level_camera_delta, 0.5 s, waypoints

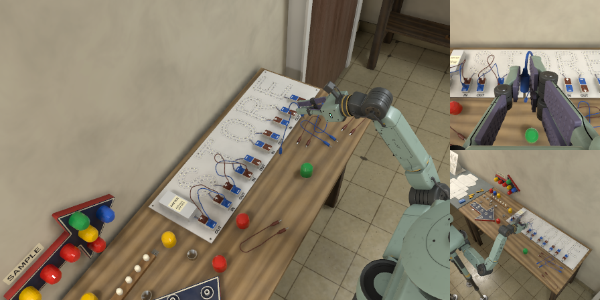R 171 939 903, -73 50 47, 54 1 84, 11. Base. Camera 2102, -7 78 62, 100 8 0

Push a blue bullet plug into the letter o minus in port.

R503501505501500500499 B500500500
